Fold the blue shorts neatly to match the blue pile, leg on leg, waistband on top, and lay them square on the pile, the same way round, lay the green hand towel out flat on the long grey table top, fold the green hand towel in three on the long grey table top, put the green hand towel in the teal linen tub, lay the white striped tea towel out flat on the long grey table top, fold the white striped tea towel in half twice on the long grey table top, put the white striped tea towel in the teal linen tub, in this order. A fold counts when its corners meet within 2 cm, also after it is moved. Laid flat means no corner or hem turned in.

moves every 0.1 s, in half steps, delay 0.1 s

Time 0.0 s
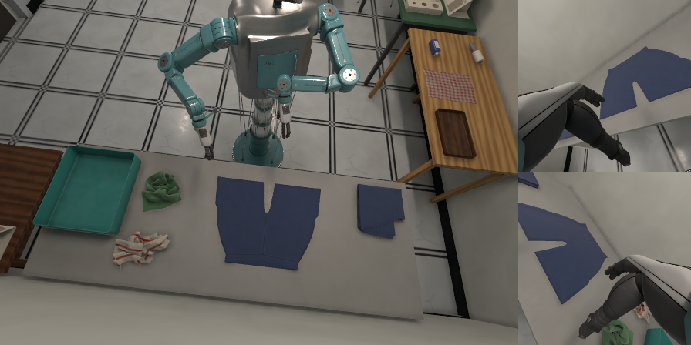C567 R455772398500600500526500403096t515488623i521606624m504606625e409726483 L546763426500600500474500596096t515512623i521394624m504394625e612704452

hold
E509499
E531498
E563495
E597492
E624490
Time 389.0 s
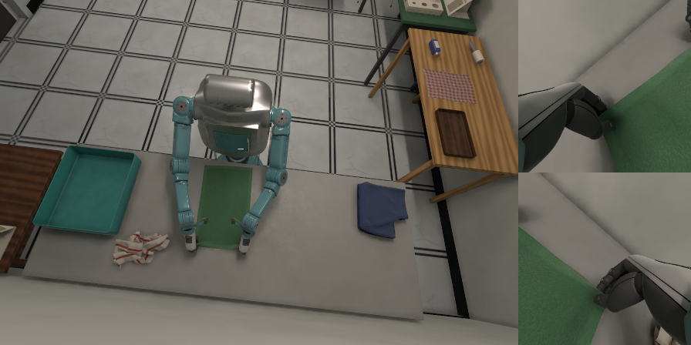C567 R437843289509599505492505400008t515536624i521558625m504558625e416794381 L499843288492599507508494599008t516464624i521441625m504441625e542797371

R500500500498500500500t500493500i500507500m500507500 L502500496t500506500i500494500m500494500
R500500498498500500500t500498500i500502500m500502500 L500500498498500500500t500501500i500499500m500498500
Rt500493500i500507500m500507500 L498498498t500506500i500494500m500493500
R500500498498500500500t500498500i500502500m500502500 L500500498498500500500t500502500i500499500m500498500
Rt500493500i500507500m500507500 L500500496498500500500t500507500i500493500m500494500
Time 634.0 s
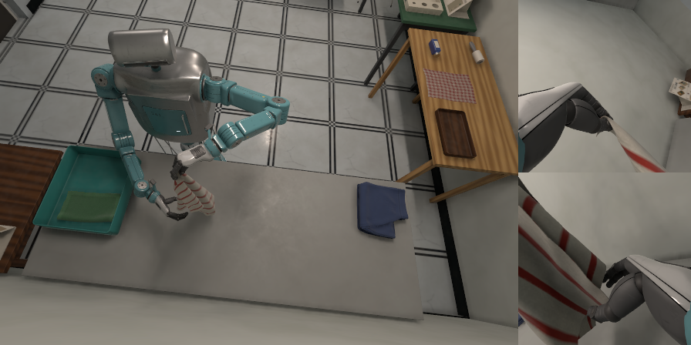C567 R428795327595529513514500401052t515514624i521580625m504580625e346778409 L443691329443573463556568548000t510459625i518453624m504449626e531701404

R498504500m500495500
Rt500504500i500497500m500498500
Rt500511498i500493499m500497499
Rt500503500i500497500m500496500
Rt500501500i500498500m500498500
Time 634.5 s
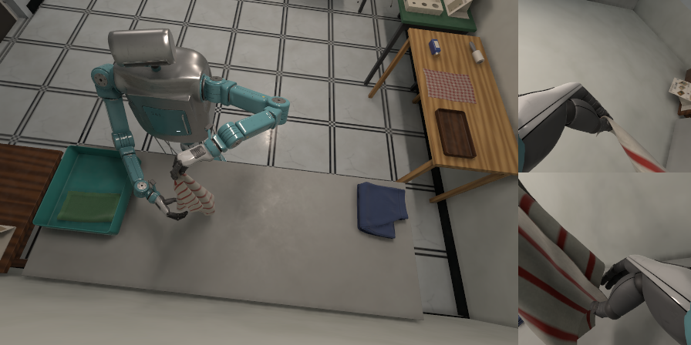C567 R428795327595529513514500401034t516524623i521572625m504575625e346778409 L443691329443573463556568548000t510459625i518453624m504449626e531701404

Rt500505500i500495500m500496500
Rt500499500i500499500m501500500
Rt500505500i500497500m500498500
Rt499499501i500500501
Rt500501500i500499500m500499500
Rt500508498i500493498m500496499
Rt500502500i500497500m500496500
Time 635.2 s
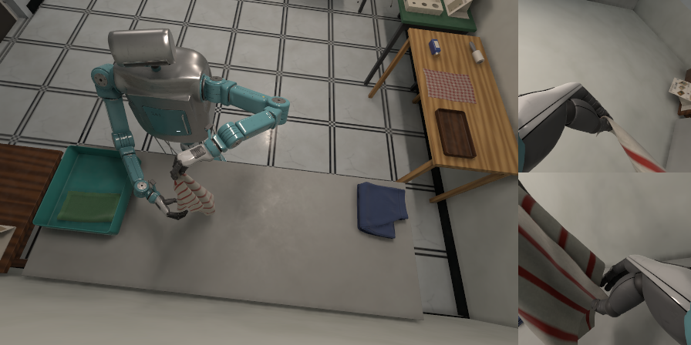C567 R428795327595529513514500401028t515526624i521568626m504571625e346778409 L443691329443573463556568548000t510459625i518453624m504449626e531701404

Ri500498501m500496501
Rt500496501i500503501m500500501
Rt500504499i500497499m500499499
Rt500501500i500497500m500497500
Ri500499500m500499500
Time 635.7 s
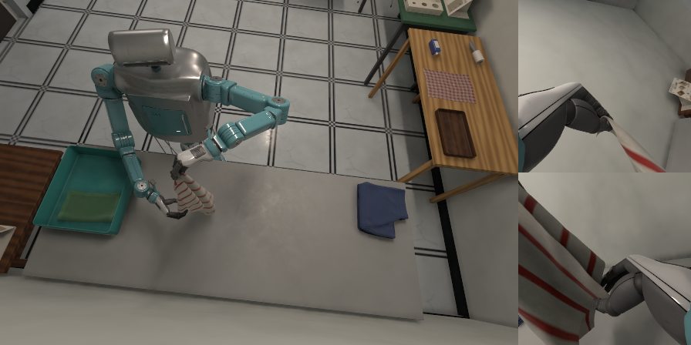C567 R428795327595529513514500401022t515529624i521565625m504567625e346778409 L443691329443573463556568548000t510459625i518453624m504449626e531701404

Rt500505499i500496499m500498500
Rt500500501i500498500m500498500
Rt500501500i500499500m500499500
Rt501507498i500495499m500497499
Rt500503500i500497500m500496500
Rt500502501
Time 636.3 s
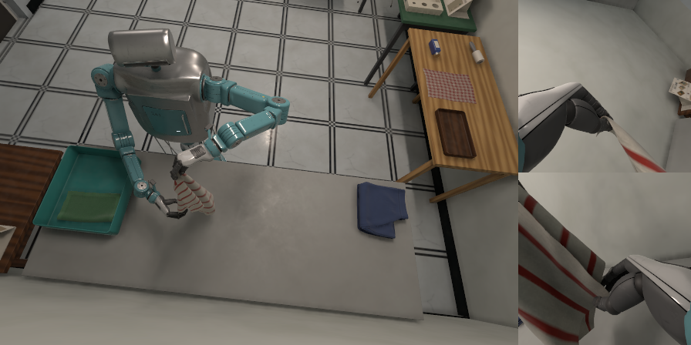C567 R428795327595529513514500401014t515533624i521560625m504563625e346778409 L443691329443573463556568548000t510459625i518453624m504449626e531701404

Rt499496501i500502501m500501501
Rt500504499i500497499m500499499
Rt500501500i500500501m500498500
Rt500504499i500498499
Rt501509497i499495498m500497499
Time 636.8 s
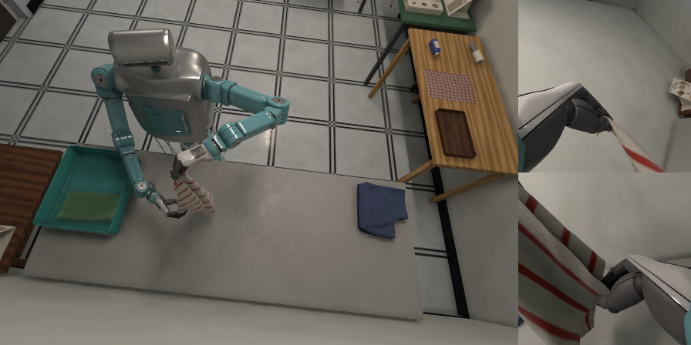C567 R428795327595529513514500401007t515536624i521557625m504560625e346778409 L443691329443573463556568548000t510459625i518453624m504449626e531701404

Rt500499501i500501500m500499500
hold
Rt500498501i500501501
Rt501507497i500495498m500497499
Rt501514495i499490497m500495498
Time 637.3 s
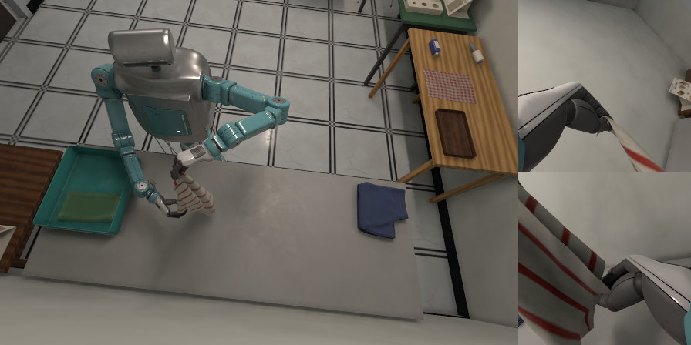C567 R428795327595529513514500401007t515536624i521558625m504558625e346778409 L443691329443573463556568548000t510459625i518453624m504449626e531701404

Rt499502501i500497501m500496501
Rt499495502i500503501m500497501
Rm500497501
Rm500495500
Rm500495500
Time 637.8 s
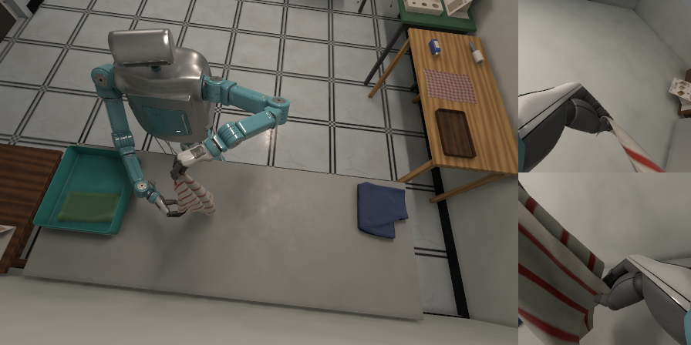C567 R428795327595529513514500401003t515537624i521557625m504553625e346778409 L443691329443573463556568548000t510459625i518453624m504449626e531701404

Rm500495500
Rt501509498i500496499m500499499
Rt502516495i500491497m500498498
Rt502520493i499488496m500496497
hold
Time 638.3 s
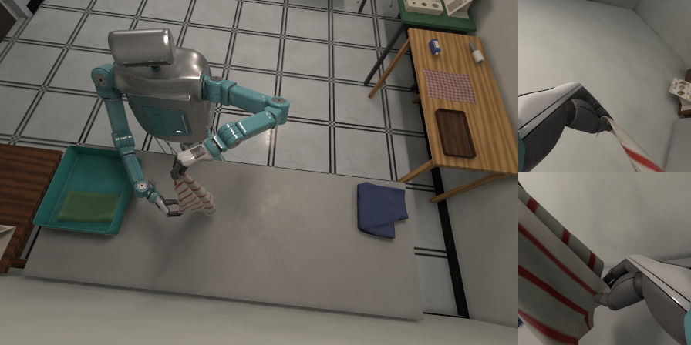C567 R428795327595529513514500401000t515538624i521556625m504549625e346778409 L443691329443573463556568548000t510459625i518453624m504449626e531701404

hold
Rt502517493
Ri500491496m501494497
hold
hold
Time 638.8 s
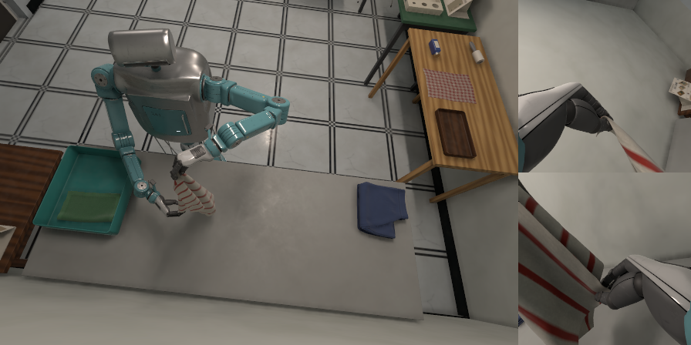C567 R428795327595529513514500401000t515541624i521554624m503549625e346778409 L443691329443573463556568548000t510459625i518453624m504449626e531701404

hold
hold
hold
hold
hold
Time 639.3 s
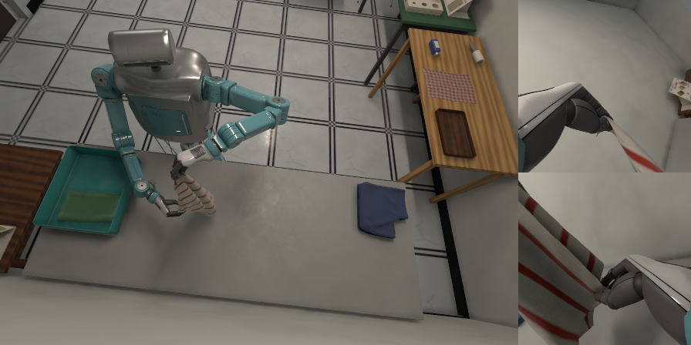C567 R428795327595529513514500401000t516541624i521554624m504548625e346778409 L443691329443573463556568548000t510459625i518453624m504449626e531701404

hold
hold
hold
hold
hold
R490492500497500504500 L509496497500498500500
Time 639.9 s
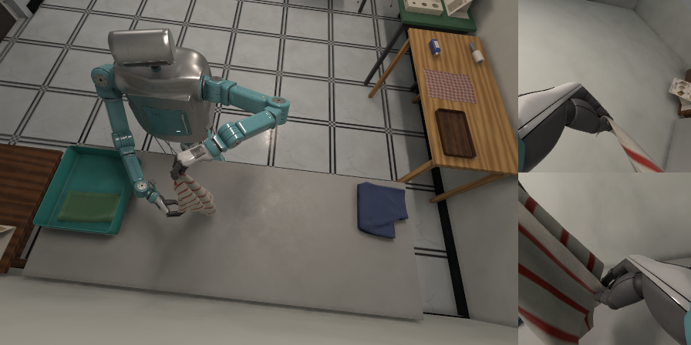C567 R428795327595529513514500401000t516541624i521554624m504548625e346778409 L443691329443573463556568548000t510459625i518453624m504449626e531701404

R480482501497502508500 L519490497502496500500
R469472501494504513500 L529486496502492498500
R463464504493506517500 L535486497502490498500
R457458505491508519500 L539486496504490499500
R453454505491508519500 L539490494504488499500
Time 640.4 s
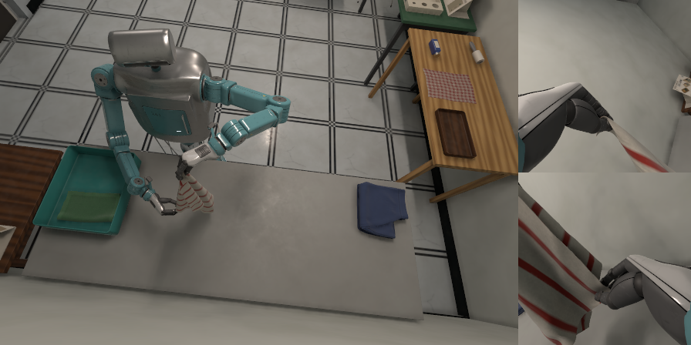C567 R423791327593536510512498401000t516541624i521554624m504548625e338778409 L448689328445574461554567551000t510459625i518453624m504449626e532701406

R451454504491508521500 L539492494504486499500
R451454504491508521500 L537494496504486499500
R452452507489510521500 L533498495504488499500e507496517
R453452505489510521500 L531502495504488499500
R453454505489508521500e464484498 L529508494502486500500
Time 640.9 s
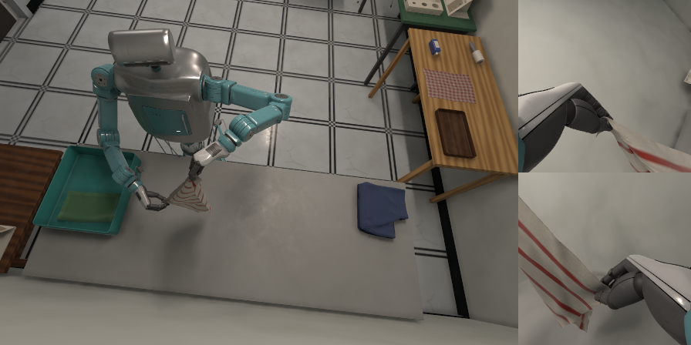C567 R410780328585553500505491401000t516541624i521554624m504548625e327776411 L458687327450576458548564559000t510459625i518452624m504449626e534701409

R451454504489508521500 L529514494502486500500
R450454506489508521500 L527518496504488499500
R452454507489510521500 L523522495504488499500
R453456505489510521500 L517526497504486499500
R453454505489510519500 L511526496502486500500
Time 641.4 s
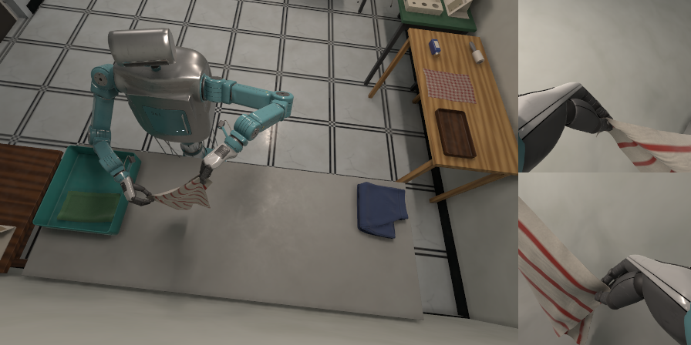C567 R397768329572568486499481402000t516541624i521554624m504548625e319772410 L466690325455577455541562566000t510459625i518452624m504449626e536703413

R453454505489510519500 L505528497502486500500
R454456507489510521500 L498532498502486500500
R453454505489510521500 L496536497502488500500
R453454505489510519500 L494538497502488500500
R453456505487510518500 L494542497502486500500
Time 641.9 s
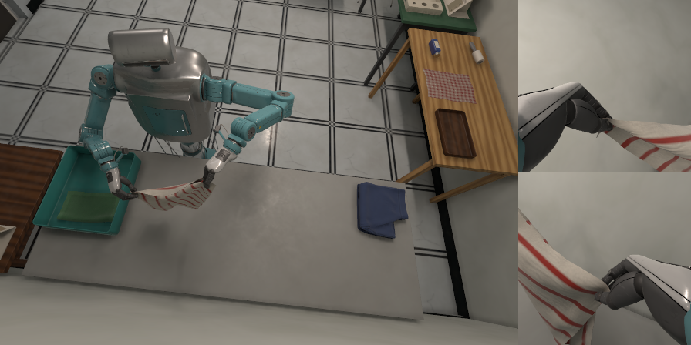C567 R382756330556578471494469405000t516541624i521554624m504548625e312767409 L468699324461578451532561573000t510459625i517452625m504449626e537705415

R452458507487510520500 L494546497502486500500
R452456507487510520500 L492546497502486500500
R453454505487510518500 L490544498502486500500
R453456505487510518500 L482546499502486500500
R455458505487510518500 L474548498502488500500
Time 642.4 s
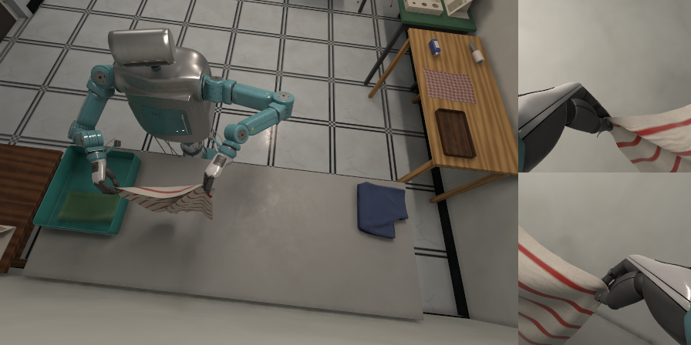C567 R370745331540582458492458410000t516541624i521554624m504548625e305760408 L466709323467579448523560577000t510459625i517452625m504449626e538708415

R453456505487510518500 L466550499500488500500
R453458505487510518500e471468502 L462550500500486502500
R459462506487508516500 L461544502500488502500e485496467
R465468505490508513500 L464538500500490502500e485492467
R471472504490506511500 L469530501500492500500
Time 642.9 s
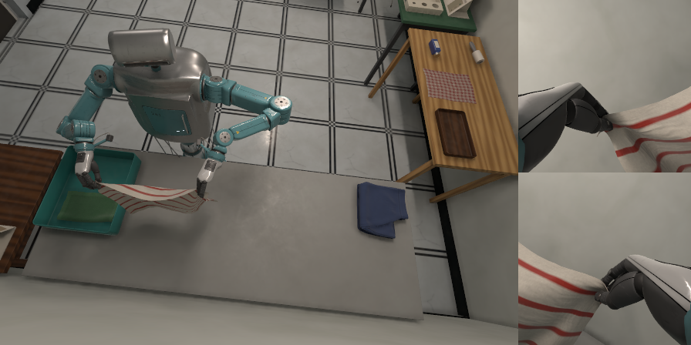C567 R357734332522581446492446416000t516541624i521554624m504548625e298753408 L459722323472579445513560579000t511459625i517452625m504449626e535708409

R480480501493504507500 L476524500502494500500
R490490500497502504500 L486514500
L496504499500498500500
hold
hold
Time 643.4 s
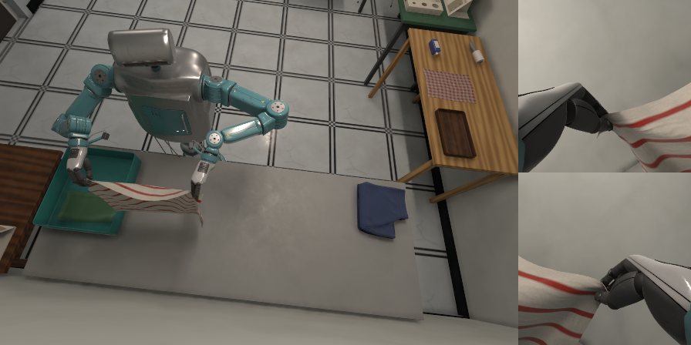C567 R351728333514579441493441420000t516541624i521554624m504548625e296750409 L453728323475579444509559580000t511459625i517452625m504449626e532707403

hold
E491504
E470512
E449521
E443523
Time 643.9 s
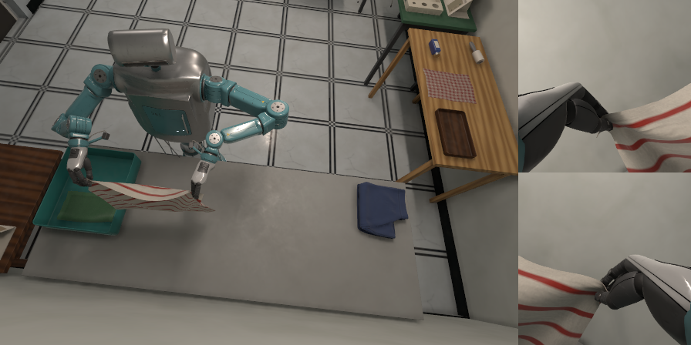C567 R352728333514579441493441420000t516541624i521554624m504548625e296751409 L453728323475579444509559580000t511459625i517452625m504449626e532707403

E457518
hold
hold
hold
hold
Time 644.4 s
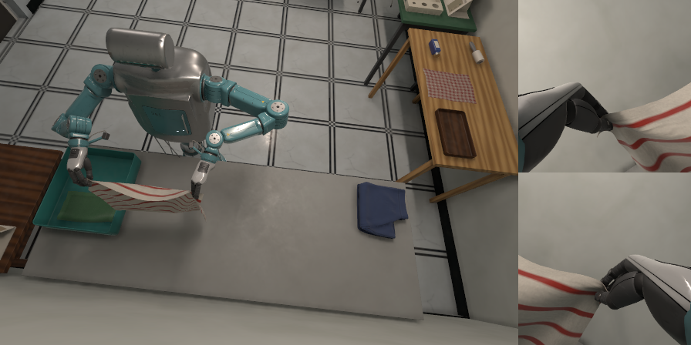C567 R352728333514579441493441420000t516541624i521554624m504548625e296751409 L453728323475579444509560580000t511459625i517452625m504449626e532707403

hold
hold
hold
hold
hold
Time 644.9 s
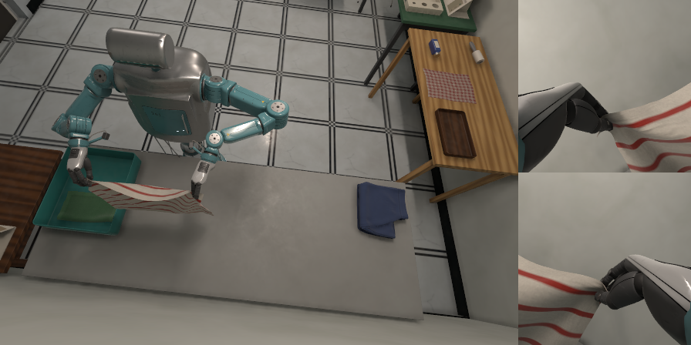C567 R352728333514579441493441420000t516541624i521554624m504548625e296751409 L453728323475579444509559580000t511459625i517452625m504449626e532707403

hold
hold
hold
hold
hold
